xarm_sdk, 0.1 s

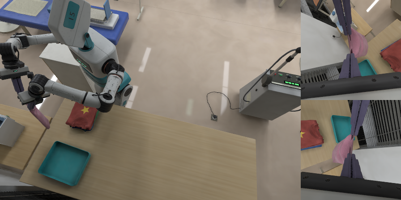R 543 1 1229, 46 39 -80, 87 -1 50, 2. L 544 98 1229, 46 -37 -81, -87 0 -50, 2. Base. Camera 422 834 2100, -36 -28 -89, -66 75 2
right.set_servo_cartesian([543.0, 1.1, 1229.4, 147.8, -19.8, 101.5])
right.set_gripper_position(17)
left.set_servo_cartesian([544.3, 97.8, 1229.3, -148.4, -18.9, -101.3])
left.set_gripper_position(13)
base.move(0.0, 0.0, 0.0)

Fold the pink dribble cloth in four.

right.set_servo_cartesian([543.2, 2.0, 1229.4, 147.9, -19.6, 101.3])
right.set_gripper_position(0)
left.set_servo_cartesian([544.4, 98.5, 1229.2, -147.9, -19.1, -102.0])
left.set_gripper_position(0)
base.move(-14.4, 0.5, -5.6)
